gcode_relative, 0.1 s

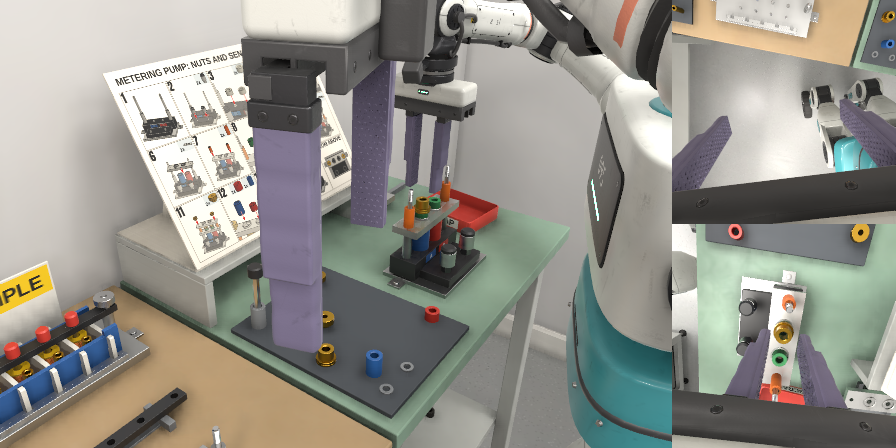R 369 -265 166, 0 0 -100, 95 -33 0, 33. L 330 319 366, 0 0 -100, 0 -100 0, 128. Base. Camera 240 609 549, 27 -84 -47, -95 -31 0

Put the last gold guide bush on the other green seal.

T1 G91 G1 X4.0 Y16.5 Z9.4
